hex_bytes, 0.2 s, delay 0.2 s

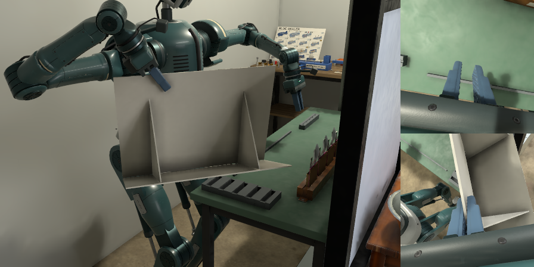R -91 236 1000, 51 81 29, 24 19 -95, 3. L 396 474 1583, 24 96 -15, -56 1 -83, 18. Base. Camera 623, 0 34 94, 100 1 0

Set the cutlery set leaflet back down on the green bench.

9666FB9488457E272AFFF66F7BB789800800800D53800800800
